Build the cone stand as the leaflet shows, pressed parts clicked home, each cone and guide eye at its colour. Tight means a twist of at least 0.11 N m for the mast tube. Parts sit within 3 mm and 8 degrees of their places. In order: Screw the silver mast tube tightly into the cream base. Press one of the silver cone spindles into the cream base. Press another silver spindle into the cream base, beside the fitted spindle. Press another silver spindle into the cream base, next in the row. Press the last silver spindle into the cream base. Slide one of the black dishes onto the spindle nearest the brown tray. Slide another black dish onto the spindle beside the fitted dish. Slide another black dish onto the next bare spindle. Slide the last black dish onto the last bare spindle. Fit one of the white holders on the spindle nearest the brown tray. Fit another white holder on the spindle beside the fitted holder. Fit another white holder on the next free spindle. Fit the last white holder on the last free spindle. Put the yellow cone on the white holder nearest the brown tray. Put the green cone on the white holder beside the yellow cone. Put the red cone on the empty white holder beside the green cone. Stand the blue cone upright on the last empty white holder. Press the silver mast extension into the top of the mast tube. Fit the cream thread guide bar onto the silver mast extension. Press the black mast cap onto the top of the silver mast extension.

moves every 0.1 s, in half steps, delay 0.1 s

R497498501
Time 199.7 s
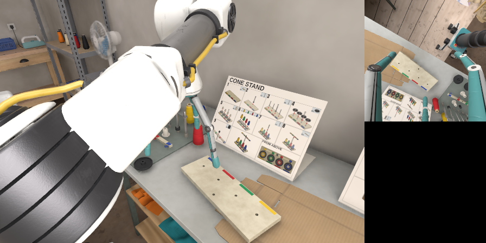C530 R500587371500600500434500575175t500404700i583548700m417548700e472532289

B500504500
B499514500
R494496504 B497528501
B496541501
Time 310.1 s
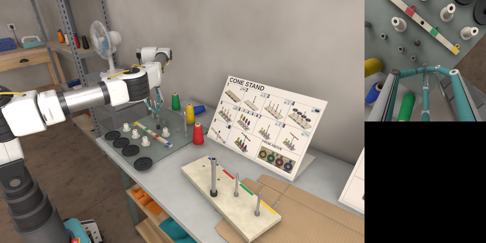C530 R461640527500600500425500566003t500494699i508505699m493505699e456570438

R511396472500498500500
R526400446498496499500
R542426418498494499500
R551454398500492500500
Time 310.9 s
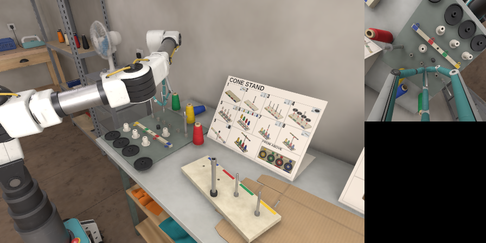C530 R474620502499600500421499561003t500494699i508505699m493505699e464560417

R559498382498492499500
R559496382498492499500e510498396
R562492381498492499500e506500401
R562490381498490499500e500500398
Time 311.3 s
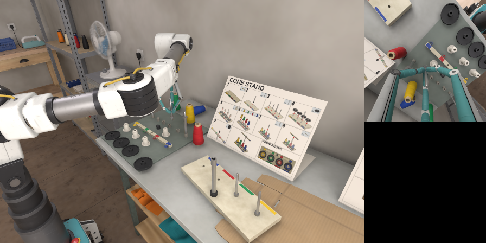C530 R487620479500600500417500556003t500494699i508505699m493505699e468561393

R559490382500490500500
R559488382499490502500
R559484382500492500500i490494496m512494495
R559484382498492499500
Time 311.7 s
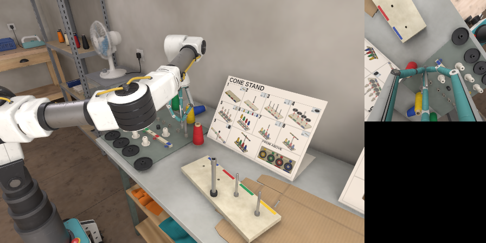C530 R496619462499600500414500552003t500494699i508505699m493505699e468561381

R559484382498492499500
R561486383498490499500
R561486383498490499500
R560486380498490499500
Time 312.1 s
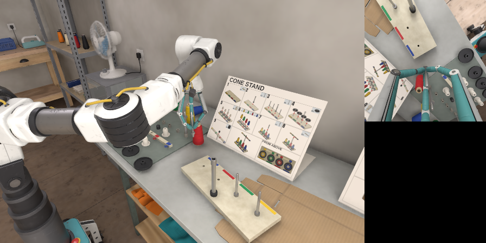C530 R507617441500600500412500547003t500494699i508504699m493505699e465562367

R559486382498492499500
R560488385498492499500e481498451
R554498393498492499500e484498459
R549514403498490499500
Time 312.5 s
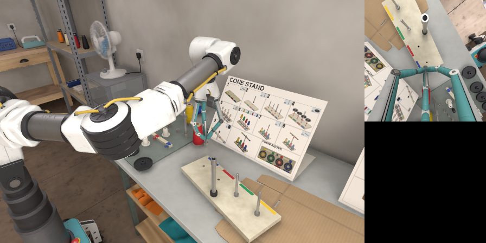C530 R518615421500600499409500542003t500494699i508504699m493505699e462563356

R536536424
R525550448
R512562470
R505568485
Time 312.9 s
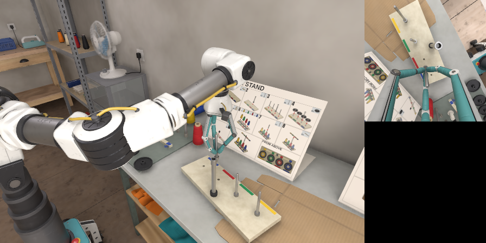C530 R525622408500600499408500539003t500494699i508504699m493505699e460564351

R501566494
R498560499
R496546500
R496532500
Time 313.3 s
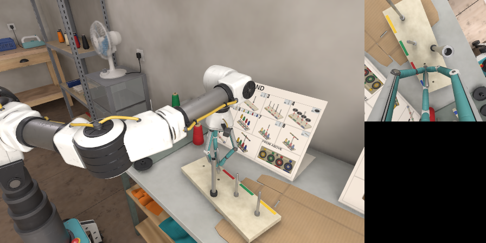C530 R526634407500600498408501539003t500494699i508504699m493505699e459568349

R496520500i489495495m511492495
R497512501
hold
hold
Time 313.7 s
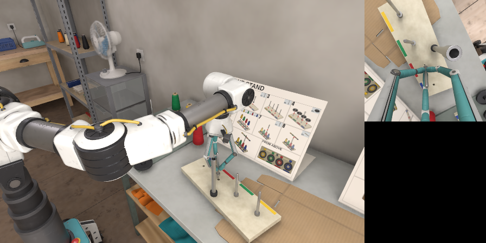C530 R526638407500600498408501539003t500494699i508505699m493505699e459569348

hold
R496496500
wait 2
R500498500506500501500
R503500499512500503500
R503504499
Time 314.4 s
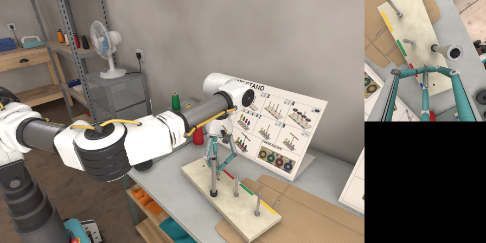C530 R526638407500600499408500539003t500494699i508505699m493505699e459569348

R500504500506500501500
R497504501
R497502501
Rt500507498i490494496m512493495
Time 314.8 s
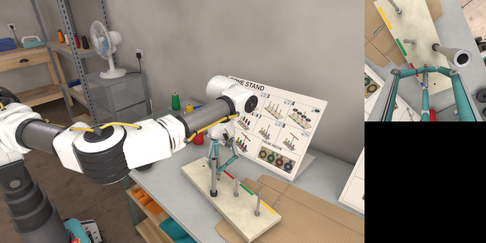C530 R526639407499600504408497539003t500494699i508505699m493505699e458570347

hold
hold
hold
R496502500
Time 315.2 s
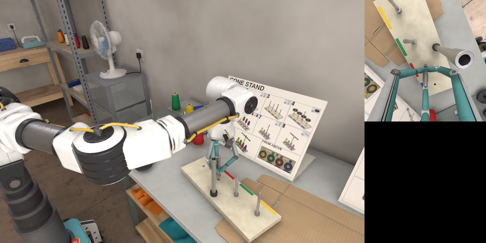C530 R527640407499600504408497539003t500494699i508504699m493505699e458570347

R497506501
R497510501
R497508501
R496504500
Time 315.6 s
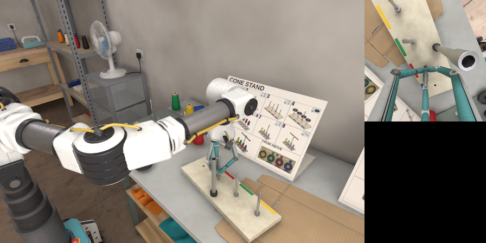C530 R527642407499600504408497539003t500494699i508504699m493505699e458571347

hold
hold
hold
R497506501
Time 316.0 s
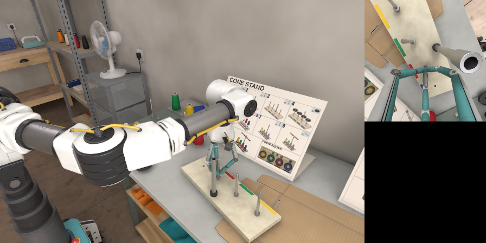C530 R526642407499600504408497539003t500494699i508504699m493505699e458571347

R497514501
R497522501
R496524500
R496530498t500509497i488494496m513493495
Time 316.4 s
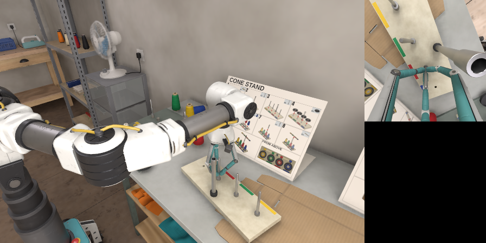C530 R527644408499600504408497539003t500494699i508504698m493505699e458571347

R499538497t500510496i487494495m515492494
R499538497t500511495i485493494m516492493
R496536498t500511496m516491493
Rt500509497i484494494
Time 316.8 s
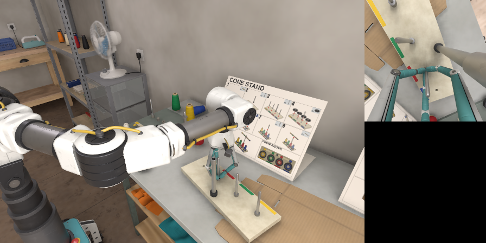C530 R527648408499600504408498539001t500496698i508503698m493504699e458572347

Rt500511496i485493495m515492494
R496524498
hold
hold
R496514498
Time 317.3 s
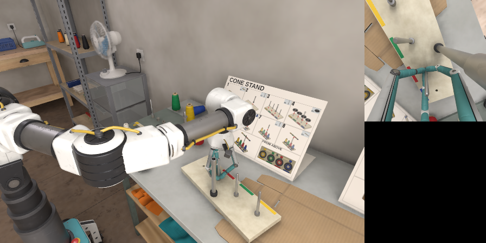C530 R527648408499600505408498539001t500494698i509502697m493503698e458573347

R496506498
R496496498
R496488500
R494486499
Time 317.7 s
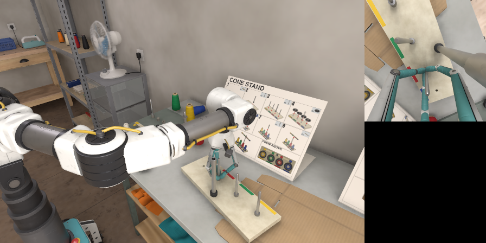C530 R527648407499600504408497539001t500495698i509502698m493503698e458573348

hold
Rt500509497i486494495m515492494
Rt500510497i484494494m517491493
Rt500511496
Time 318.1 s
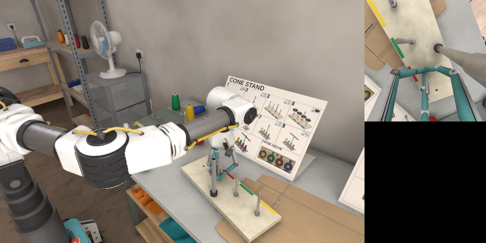C530 R527647407499600504408497539002t500494699i508502699m493503699e458572347

Rm517492493
R496492500t500506498i492497497m509496497
Rt500500499i500499500m500500499
Rt500499500i501500500m499500500
Rt500499500i501501500m499501500
Rt500498500i501502500m499501500
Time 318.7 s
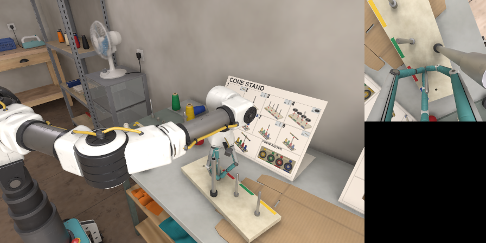C530 R527647407499600504408497539006t500492699i510502699m491503700e458572347

Rt500498500i502502500m498502500
Rt500490500i507505500m494505500
Ri505505500
hold
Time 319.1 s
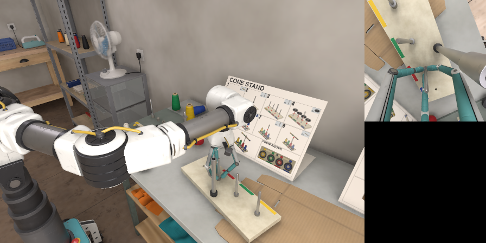C530 R527647407499600504408497539017t500485699i514506699m487507700e458572347

hold
R497488501
R497472501
R497444501e502482505
R496416500
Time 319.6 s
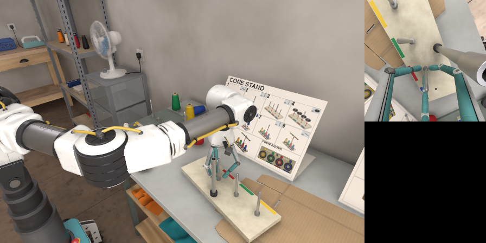C530 R527645407499600504408497539023t500482699i516509699m484509700e458572347

R496390500
R496374500
R490372511
R482378529
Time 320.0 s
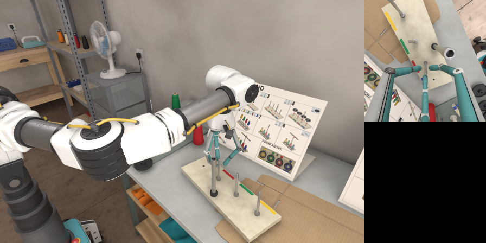C530 R527629407499600504408497539023t500482699i516509699m484509700e458567348

R465404554
R451438583
R440470602
R431488616497498501500e519490549
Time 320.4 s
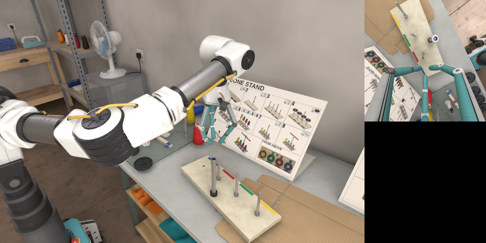C530 R521611417499600504408498539023t500482699i516509699m484509700e461562354

R429498621e519490553
R428500623
R429502621500500500500
R429500621
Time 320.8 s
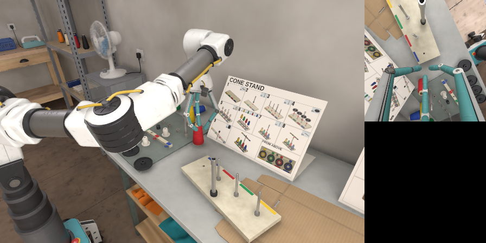C530 R511611435499600503408498538023t500482699i516509699m484509700e463560361

R429502621500500500500
R429502621
R426502622500498500500
R427500620
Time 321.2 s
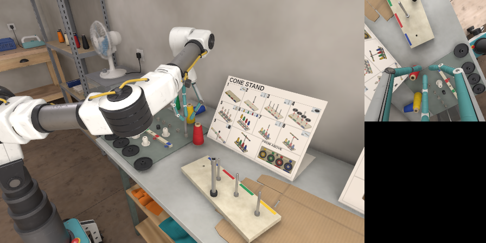C530 R498612459499600502408498538023t500482699i516509699m484509700e467560378

R427500620e507492596
R429500621500500500500e502490598
R429500621498500499500
R428500623
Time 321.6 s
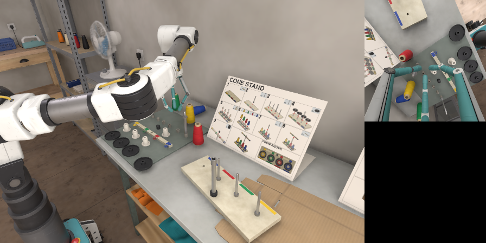C530 R487612477499600502407499538023t500482699i516509699m484509700e468558391

R429502621
R429502621
R429502621501498498500
R429502621
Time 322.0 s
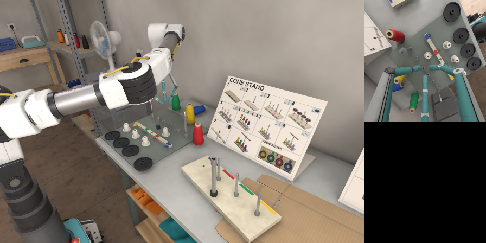C530 R475613498499600501407499538023t500482699i516509699m484509700e465557411

R429502621
R429502621
R431502616500500500500
R436502605
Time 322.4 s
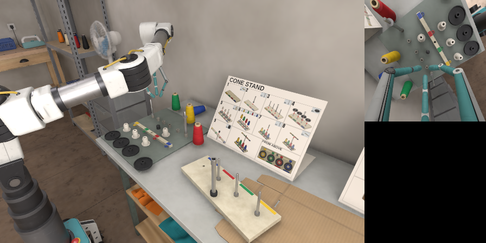C530 R463614519500600500407500537023t500482699i516509699m484509700e459556431

R449512584
R463526558501500498500
R477536533
R489534514
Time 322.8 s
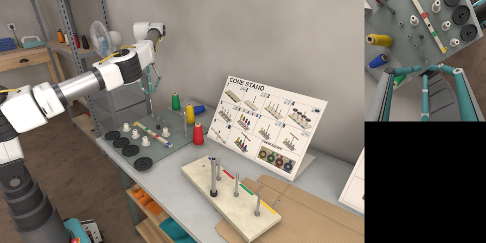C530 R454616534500600500407500537023t500482699i516509699m484509700e450557446

R496526505
R497518501
R498510499
hold
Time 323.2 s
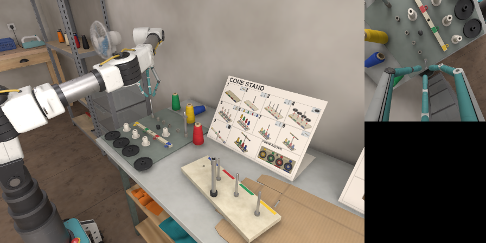C530 R453621536500600500407500537023t500482699i516509699m484509700e449559448

hold
hold
R493512501500498500500
R490526502
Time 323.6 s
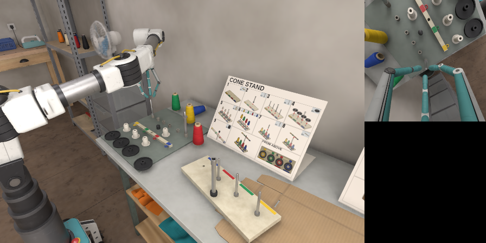C530 R453622536500600500407500537023t500482699i516509699m484509700e449560447

R490542502
R493548501
R496550500
R496550498
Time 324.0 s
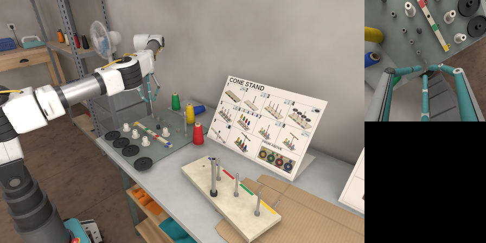C530 R452629537500600500407500536023t500482699i516509699m484509700e450563448

R496552498
R496552498
R497548501
R497542501
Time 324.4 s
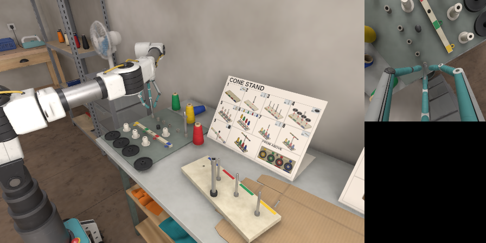C530 R452639537500600500407500536023t500482699i516509699m484509700e450568447

R497526501
hold
hold
hold
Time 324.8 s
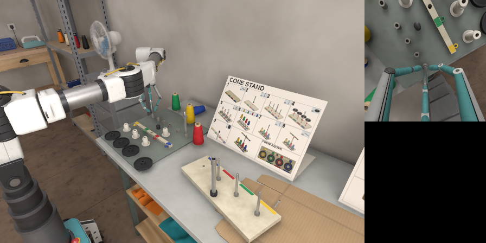C530 R452643537500600500407500536023t500482699i516509699m484509700e450570447

Rt500502501i498499501m503499500
Rt500504501i496498501m505497500
Rt500505500i496498500
Rt500506500i494497500m505497500
Rt500506500i495497500m505497500
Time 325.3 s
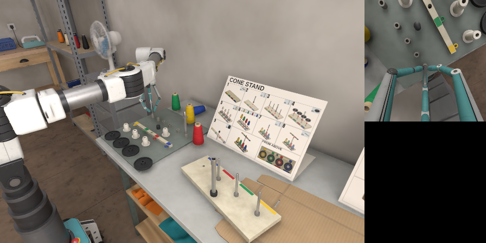C530 R452643537500600500407500536014t500487700i512507700m489506700e450571447

Rt500505500i495497500m505497500
Rt500506500i495497500m505497500
Rt500502499i498499499m503499499
Rt500507497i492496496m508495496
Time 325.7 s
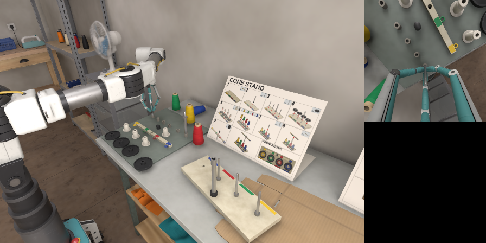C530 R452643537500600500407500536005t500491701i508504701m492504701e450570447

Rt500511495i486492493m514492493
R496496500t500513495i483490492m517490492
R496482500t500511496i486492494m514491494
R496466498t500508497i489493495m512493495
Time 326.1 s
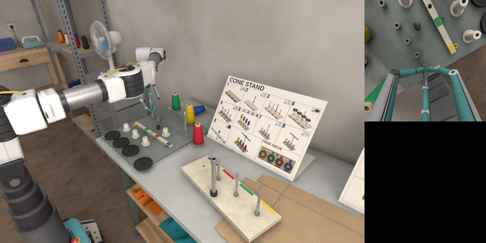C530 R452643537500600500407500536003t500492699i507504699m493504700e450571447

R499448497
R503440490
R510438478
R520444459
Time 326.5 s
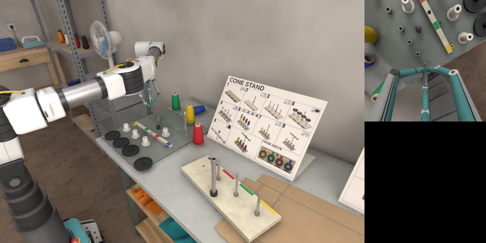C530 R453635536500600500407500536003t500492699i507504699m493504700e451567447

R534456434
R547468412
R555478395
R561482387
